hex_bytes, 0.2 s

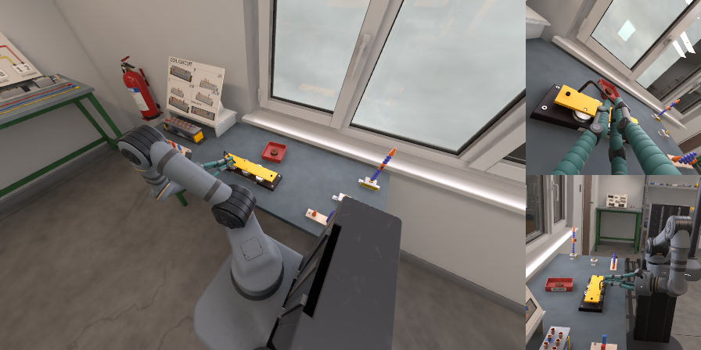R -150 564 580, 75 12 65, 17 -98 -2, 11. Base. Head -59 49. Camera 669, 0 75 66, 100 0 0

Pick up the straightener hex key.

8347368506EE81A6D9FFF800800800800800
